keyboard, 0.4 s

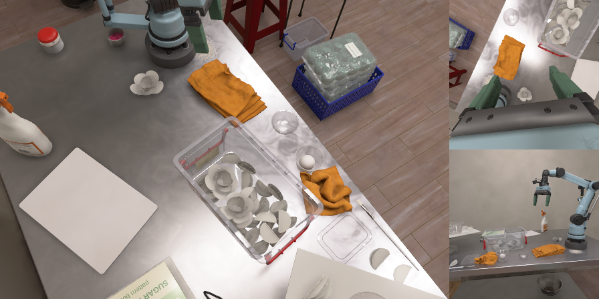R -22 590 568, 19 98 -12, -28 -6 -96, 94. Camera 922, 2 90 44, 100 -2 0

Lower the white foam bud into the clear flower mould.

> d14 f13 s9 k1 e1 l1 x40
